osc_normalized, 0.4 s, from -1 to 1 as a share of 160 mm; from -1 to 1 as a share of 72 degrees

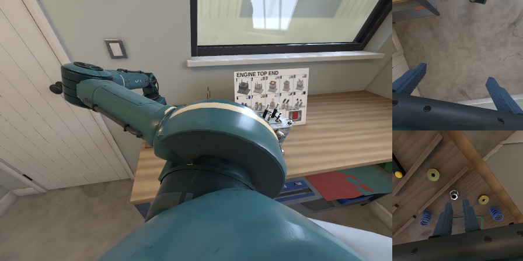R 379 -625 51, -2 -12 -99, 99 -13 0, 19. L 488 53 224, 0 0 -100, 0 100 0, 110. Base. Head -77 40. Camera 48 -83 455, 17 -75 -64, -98 -22 0

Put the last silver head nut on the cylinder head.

[-0.025, 0.033, -0.099, -0.007, -0.001, -0.006, 0.65, 0.000, 0.000, 0.000, 0.000, 0.000, 0.000, -1.00, 0.000, 0.000, 0.000, 0.000, 0.000]
